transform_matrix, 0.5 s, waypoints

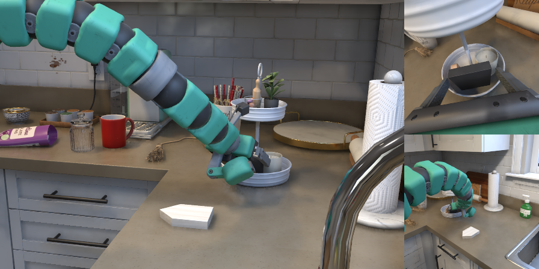R 825 -89 69, 76 35 -55, 43 -91 0, 106. Camera 108 -942 424, 55 80 -26, 83 -56 1
matrix: 0.496 0.425 0.757 0.825 0.237 -0.905 0.354 -0.089 0.836 0.004 -0.549 0.069; gripper: 0.106

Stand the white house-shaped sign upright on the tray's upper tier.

matrix: 0.519 0.592 0.617 0.762 0.381 -0.806 0.452 -0.114 0.765 0.001 -0.644 0.099
